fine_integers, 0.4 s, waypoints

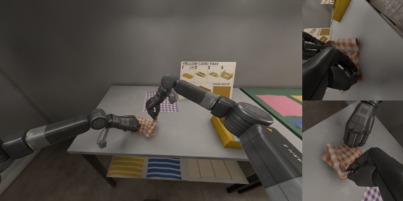R 524 -4 919, 3 -17 -98, -15 97 -17, 0, tips 15 45 124, 23 56 127, 5 46 125, -12 47 122, -28 49 110. L 470 118 855, 38 -10 -92, -9 99 -14, 3, tips 15 -40 123, 21 -58 125, 4 -57 125, -12 -53 122, -28 -55 110. Base. Head 2 34. Camera 119 4 1355, 78 3 -62, 4 -100 0
52430,-418,91887,-2319,31059,-2712,0,1511,4483,12433,2292,5564,12692,510,4575,12490,-1221,4659,12155,-2774,4945,10958,47007,11842,85530,-1621,27451,-1707,253,1476,-3995,12330,2062,-5761,12509,404,-5736,12507,-1209,-5271,12181,-2760,-5468,10951,0,0,0,364,5943

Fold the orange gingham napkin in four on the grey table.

53551,-2699,92575,-2317,31064,-2726,0,2037,8161,10324,1862,3022,11466,482,3699,11966,-1221,4652,12155,-2775,4939,10958,46971,11869,85312,-1627,27475,-1677,571,1517,-3776,12369,2069,-5745,12521,405,-5814,12511,-1210,-5323,12182,-2769,-5528,10952,2,-50,-1,335,5944
